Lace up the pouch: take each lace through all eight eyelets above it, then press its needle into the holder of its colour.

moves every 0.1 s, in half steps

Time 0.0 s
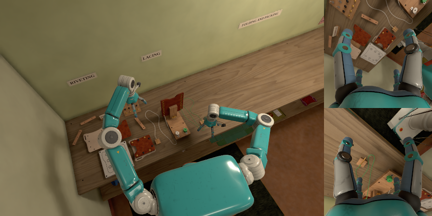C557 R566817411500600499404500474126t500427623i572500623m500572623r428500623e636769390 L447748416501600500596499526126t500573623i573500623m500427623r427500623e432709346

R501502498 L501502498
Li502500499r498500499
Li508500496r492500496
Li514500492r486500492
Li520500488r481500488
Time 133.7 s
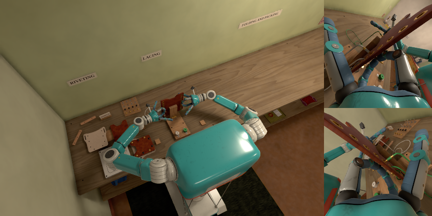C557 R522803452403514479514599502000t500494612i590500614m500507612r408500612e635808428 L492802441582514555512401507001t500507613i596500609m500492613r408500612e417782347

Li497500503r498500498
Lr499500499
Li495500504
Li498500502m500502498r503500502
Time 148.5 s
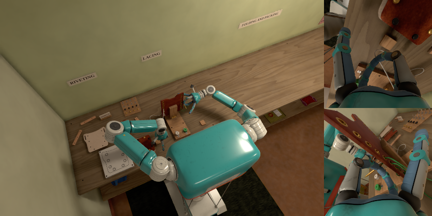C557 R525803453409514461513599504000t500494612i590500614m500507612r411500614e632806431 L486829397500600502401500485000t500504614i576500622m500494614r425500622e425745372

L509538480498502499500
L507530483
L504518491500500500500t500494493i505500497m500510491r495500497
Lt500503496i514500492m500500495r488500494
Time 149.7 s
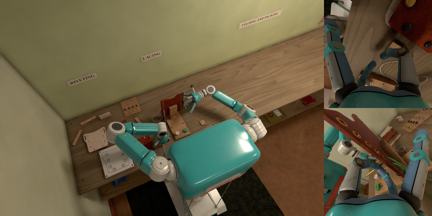C557 R525803453409514461513599504000t500494612i590500614m500507612r411500614e632806431 L487835394500600501401500485016t500515611i593500611m500485611r405500610e426749373

L483494549500488500500r498500498e501490503
L477502564500486500500e505496504
L473508573500484500500e509500510
L472510575500484500500r498500498
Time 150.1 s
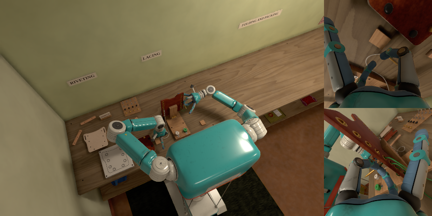C557 R525803452409514461513599504000t500494612i590500614m500507612r411500614e632806431 L482835406500600500403500476016t500515611i597500608m500485611r406500611e427748374

L481518555500488500500
L489524530
L494518513502498501500r498500498
hold
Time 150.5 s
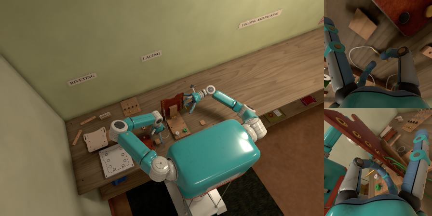C557 R525803453409514461513599504000t500494612i590500614m500507612r411500614e632806431 L478838417500600500405500469016t500515611i597500608m500485611r407500611e429751376

hold
Lr498500498
hold
Lr498500498
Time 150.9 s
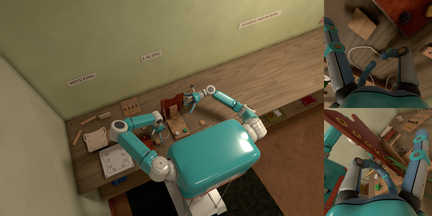C557 R525803453409514461513599504000t500494612i590500614m500507612r411500614e632806431 L478838417500600501405500469016t500515611i597500608m500485611r408500612e429751376

Lr495500496
hold
hold
hold
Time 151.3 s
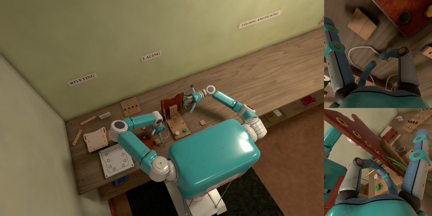C557 R525803453409514461513599504000t500494612i590500614m500507612r411500614e632806431 L478838417500600501405500469016t500515611i597500608m500485611r406500610e429751376

hold
hold
hold
hold
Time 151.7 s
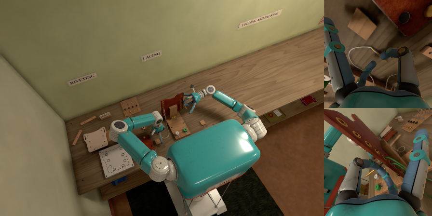C557 R525803453409514461513599504000t500494612i590500614m500507612r411500614e632806431 L478838417500600501405500469016t500515611i597500608m500485611r404500609e429751376

hold
hold
hold
hold
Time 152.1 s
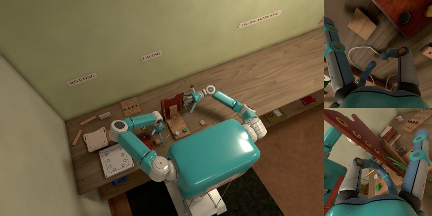C557 R525803453409514461513599504000t500494612i590500614m500507612r411500614e632806431 L478838417500600501405500469016t500515611i597500608m500485611r404500609e429751376

L501504498500502500500
L502508496500504500500
L502512494500506500500
L503512493500506500500
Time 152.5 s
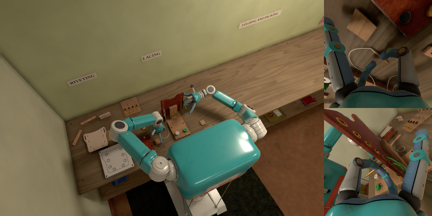C557 R525803453409514461513599504000t500494612i590500614m500507612r411500614e632806431 L478839416500600501404500471016t500515611i597500608m500485611r404500609e429752376

L501512492500506500500
L501512494500506500500
L502512496
L501512498
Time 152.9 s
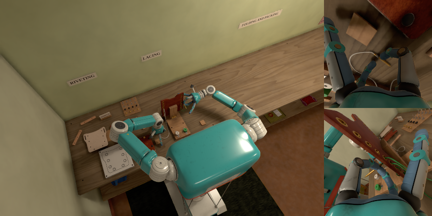C557 R525803453409514461513599504000t500494612i590500614m500507612r411500614e632806431 L479842415500600501403500475016t500515611i597500608m500485611r404500609e429754376

L501512498
L501512498
L500512500
L500514500
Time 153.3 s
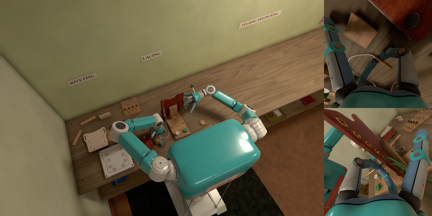C557 R525803453409514461513599504000t500494612i590500614m500507612r411500614e632806431 L479844415500600501403500475016t500515611i597500608m500485611r404500609e429755376

L501514498
L501500498t500500501
Lm500499502
hold
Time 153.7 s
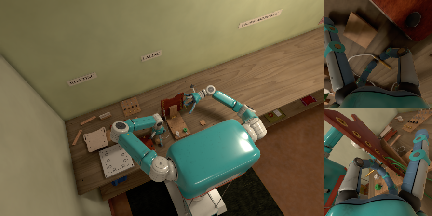C557 R525803453409514461513599504000t500494612i590500614m500507612r411500614e632806431 L479844415500600501403500475016t500515611i597500608m500485611r404500609e429755376

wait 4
L498504499
L498504499500498500500
Rt500503497m500497498r499500500
hold
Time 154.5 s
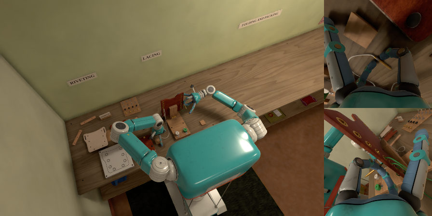C557 R525803452409514461513599504000t500494612i590500614m500507612r411500614e632806431 L479844415500600501403500474015t500514611i597500608m500486611r404500609e429755376

hold
Lt500495500m500505500
hold
Lt500495500
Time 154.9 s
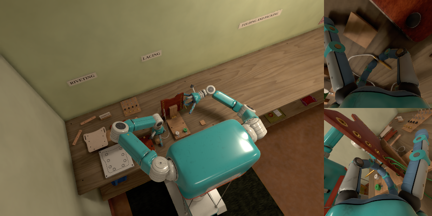C557 R525803453409514461513599504000t500494612i590500614m500507612r410500614e632806431 L479844415500600501403500474009t500511611i597500608m500488611r404500609e429755376

Lt500495500m500505500
Lt500496500
Lt500496500m500504500
hold
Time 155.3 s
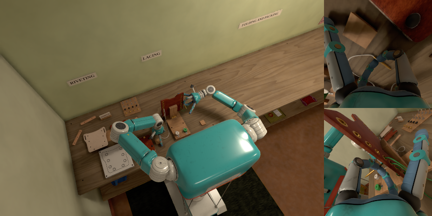C557 R525803453409514461513599504000t500494612i590500614m500507612r410500614e632806431 L478844415500600501403500474000t500506611i597500608m500493611r404500609e429755376

Lt500499499i499500501m500502498r501500500
Lt500498497i496500503m500505496r503500502
Li494500505r505500504
Lt500497498m500505497r505500504
